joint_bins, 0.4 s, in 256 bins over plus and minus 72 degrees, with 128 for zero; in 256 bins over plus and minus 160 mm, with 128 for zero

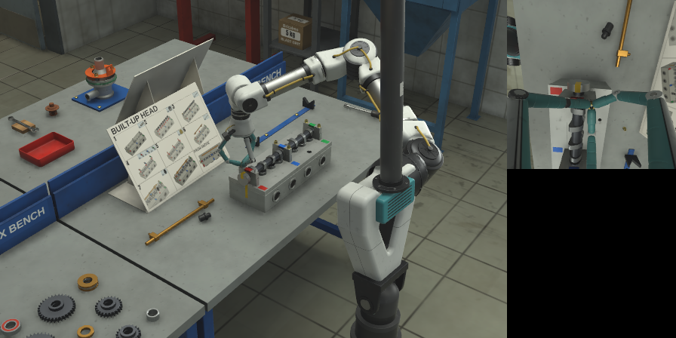R joints 123 28 -119 99 112 -73 81, 623 -110 119, 1 0 -100, 94 -34 1, 5, tips 0 -8 166, 8 4 167, -8 5 167. Torso joints 283. Base. Camera -750 1268 1388, 58 -61 -54, -73 -69 -2

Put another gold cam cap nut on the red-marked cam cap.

135 122 117 127 137 136 208 0 128 128 128 128 128 128 128 128 128 128 128 128 128
